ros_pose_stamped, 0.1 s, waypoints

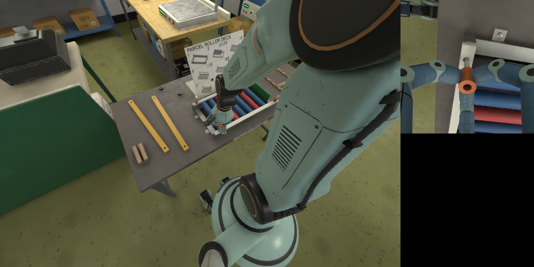R 285 -84 98, 0 0 -100, 94 -34 0, 13, tips 0 -15 132, 13 7 132, -12 6 132. Base. Head -31 60. Camera 30 176 645, 43 -26 -87, -51 -86 0
pose: {position: {x: 0.2847, y: -0.0843, z: 0.0976}, orientation: {x: 0.820, y: 0.573, z: -0.001, w: 0.001}}
gripper: {position: 0.0130}
thumb: {thumb_x: 0.0000, thumb_y: -0.0150, thumb_z: 0.1316}
index: {index_x: 0.0132, index_y: 0.0066, index_z: 0.1315}
middle: {middle_x: -0.0122, middle_y: 0.0064, middle_z: 0.1320}
base: {forward: 0.0000, left: 0.0000, turn_left: 0.000}
head: {pan: -0.539, tilt: 1.050}

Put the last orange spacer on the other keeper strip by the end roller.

pose: {position: {x: 0.2861, y: -0.0864, z: 0.0976}, orientation: {x: 0.822, y: 0.569, z: -0.001, w: 0.001}}
gripper: {position: 0.0000}
thumb: {thumb_x: 0.0000, thumb_y: -0.0104, thumb_z: 0.1289}
index: {index_x: 0.0068, index_y: 0.0037, index_z: 0.1274}
middle: {middle_x: -0.0071, middle_y: 0.0037, middle_z: 0.1294}
base: {forward: 0.0002, left: 0.0000, turn_left: 0.000}
head: {pan: -0.523, tilt: 1.050}
